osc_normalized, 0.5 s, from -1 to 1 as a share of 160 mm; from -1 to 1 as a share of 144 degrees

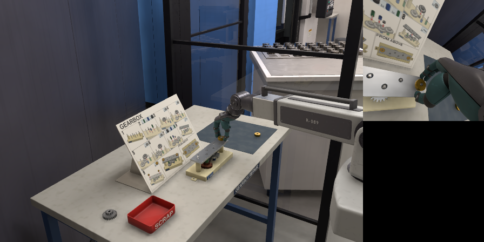R 685 -237 103, -1 2 -100, 90 -44 -2, 37, tips 15 22 122, 23 74 123, 7 74 123, -8 31 78, -18 32 70. Base. Camera 22 999 778, 53 -75 -39, -82 -57 -3

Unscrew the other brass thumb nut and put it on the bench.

[0.005, 0.002, -0.004, -0.001, 0.002, -0.412, 0.20, 0.000, 0.000, 0.000, 0.000, 0.000, 0.000, 0.000, 0.000, 0.000, 0.000, 0.000, 0.000, 0.000, 0.000, 0.000, 0.000, 0.000, 0.000]
